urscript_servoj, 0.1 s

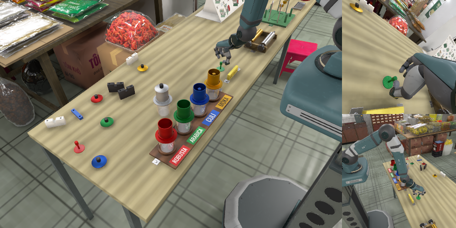R joints 22 56 115 -29 0, 546 -177 46, 3 -1 -100, 93 -37 3, 17, tips 17 24 107, 17 69 108, 6 44 74. Torso joints 771. Base. Camera -3 754 775, 49 -50 -71, -75 -66 -5
servoj([0.3787, 0.9769, 2.0007, -0.5145, 0.0035])
rq_move(209)
set_thumb([0.017, 0.024, 0.107])
set_index([0.017, 0.069, 0.108])
set_middle([0.006, 0.044, 0.074])
set_torso([0.771])
set_base([0.000, 0.000, 0.0000])

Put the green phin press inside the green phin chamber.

servoj([0.3789, 0.9919, 1.9926, -0.5225, 0.0024])
rq_move(221)
set_thumb([0.018, 0.029, 0.107])
set_index([0.018, 0.064, 0.108])
set_middle([0.006, 0.044, 0.073])
set_base([0.000, 0.000, -0.0002])
